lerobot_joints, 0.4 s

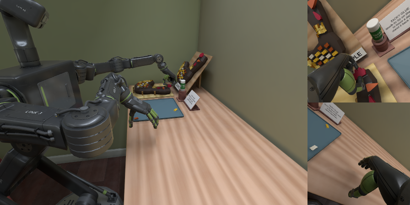R joints 88 10 -88 115 52 -94 91, 401 71 87, -1 0 -100, 98 20 -1, 88, tips 15 -5 124, 21 98 125, 4 98 126, -12 99 122, -28 99 105. L joints 70 73 -60 55 80 -66 -4, 492 649 64, -13 -2 -99, -95 -28 13, 14, tips 17 -26 107, 17 -66 108, 6 -45 64, -10 -42 58, -22 -42 52. Torso joints 342. Base. Camera 538 -524 461, -13 90 -41, 99 13 -4
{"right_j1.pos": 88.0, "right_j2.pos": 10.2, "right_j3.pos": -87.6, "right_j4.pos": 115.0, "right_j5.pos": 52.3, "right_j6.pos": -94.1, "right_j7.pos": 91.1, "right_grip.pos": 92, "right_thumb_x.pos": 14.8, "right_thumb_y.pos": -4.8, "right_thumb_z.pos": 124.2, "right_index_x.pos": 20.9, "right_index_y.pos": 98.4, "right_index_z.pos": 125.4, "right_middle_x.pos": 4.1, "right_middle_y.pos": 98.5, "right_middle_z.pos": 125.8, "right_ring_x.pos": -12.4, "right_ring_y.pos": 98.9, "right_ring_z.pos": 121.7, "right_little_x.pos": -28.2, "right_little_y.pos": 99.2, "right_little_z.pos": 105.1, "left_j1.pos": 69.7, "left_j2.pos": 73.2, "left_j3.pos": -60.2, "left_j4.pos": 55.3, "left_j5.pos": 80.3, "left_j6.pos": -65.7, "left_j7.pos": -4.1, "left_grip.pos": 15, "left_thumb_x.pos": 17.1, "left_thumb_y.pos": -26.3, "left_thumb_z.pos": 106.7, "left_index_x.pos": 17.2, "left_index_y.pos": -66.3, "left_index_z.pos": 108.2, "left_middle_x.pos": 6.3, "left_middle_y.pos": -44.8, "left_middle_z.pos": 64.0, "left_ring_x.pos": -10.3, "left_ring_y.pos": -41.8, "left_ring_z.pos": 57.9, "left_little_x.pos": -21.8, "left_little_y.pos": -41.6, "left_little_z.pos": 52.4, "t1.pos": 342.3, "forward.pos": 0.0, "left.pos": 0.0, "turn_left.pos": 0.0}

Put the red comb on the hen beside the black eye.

{"right_j1.pos": 88.0, "right_j2.pos": 10.2, "right_j3.pos": -87.6, "right_j4.pos": 114.9, "right_j5.pos": 52.3, "right_j6.pos": -94.0, "right_j7.pos": 91.1, "right_grip.pos": 92, "right_thumb_x.pos": 14.9, "right_thumb_y.pos": -5.0, "right_thumb_z.pos": 124.2, "right_index_x.pos": 20.9, "right_index_y.pos": 98.0, "right_index_z.pos": 125.2, "right_middle_x.pos": 4.1, "right_middle_y.pos": 99.2, "right_middle_z.pos": 125.3, "right_ring_x.pos": -12.5, "right_ring_y.pos": 98.7, "right_ring_z.pos": 121.7, "right_little_x.pos": -28.2, "right_little_y.pos": 100.1, "right_little_z.pos": 105.0, "left_j1.pos": 67.7, "left_j2.pos": 73.7, "left_j3.pos": -60.4, "left_j4.pos": 56.4, "left_j5.pos": 80.9, "left_j6.pos": -63.9, "left_j7.pos": -3.2, "left_grip.pos": 0, "left_thumb_x.pos": 17.8, "left_thumb_y.pos": -28.9, "left_thumb_z.pos": 105.3, "left_index_x.pos": 18.6, "left_index_y.pos": -61.9, "left_index_z.pos": 105.8, "left_middle_x.pos": 6.3, "left_middle_y.pos": -44.8, "left_middle_z.pos": 63.9, "left_ring_x.pos": -10.5, "left_ring_y.pos": -41.9, "left_ring_z.pos": 57.8, "left_little_x.pos": -21.5, "left_little_y.pos": -41.6, "left_little_z.pos": 52.2, "t1.pos": 342.3, "forward.pos": 0.0, "left.pos": -0.1, "turn_left.pos": 0.0}
